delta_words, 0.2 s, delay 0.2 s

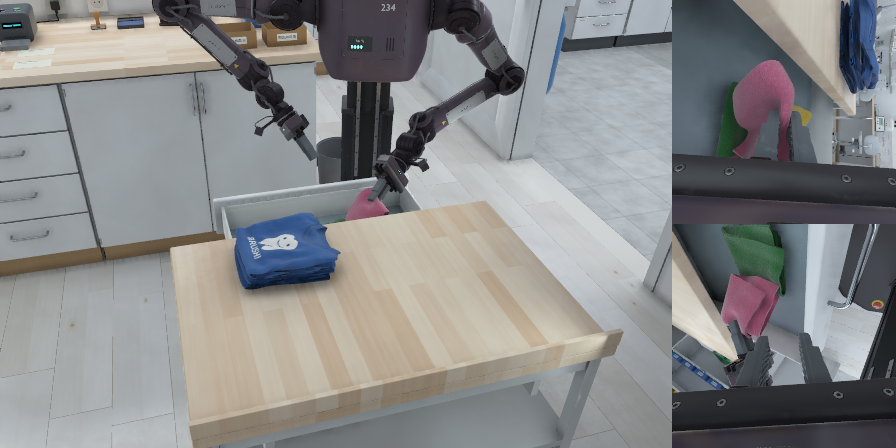R -56 855 1599, 59 73 -34, -23 56 80, 30. L 120 921 1468, -52 44 -73, -52 -84 -14, 9. Base. Camera 1713, 1 56 83, 100 -2 0

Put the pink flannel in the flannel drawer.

R right 0 L right 15 down 6 away 4 tipaway 4 tipright 13 close 5 B500500500
